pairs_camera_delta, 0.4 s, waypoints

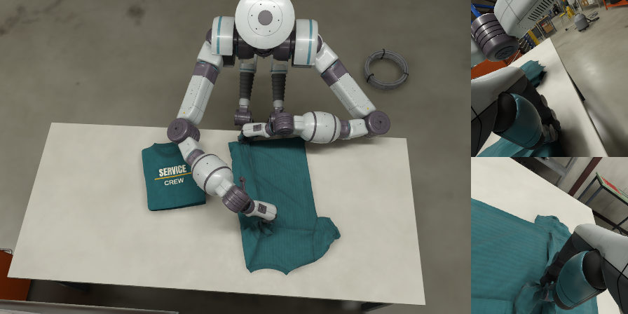R 126 259 1786, 3 41 91, 97 21 -13, 0, tips 20 47 154, 29 64 155, 7 61 154. L 55 -87 2022, -23 41 88, 97 10 21, 0, tips 19 -49 154, 31 -63 155, 6 -63 154. Base. Camera 2638, -3 -42 -91

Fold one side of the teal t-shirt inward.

R: position x=-37 y=+15 z=-31 rotation rx=+0.1 ry=+2.2 rz=+5.5 thumb thumb_x=+5 thumb_y=+34 thumb_z=-15 index index_x=-1 index_y=-24 index_z=-11 middle middle_x=+0 middle_y=-9 middle_z=-5 | L: position x=+0 y=+0 z=+0 thumb thumb_x=+6 thumb_y=-34 thumb_z=-15 index index_x=-3 index_y=+23 index_z=-11 middle middle_x=+1 middle_y=+9 middle_z=-5
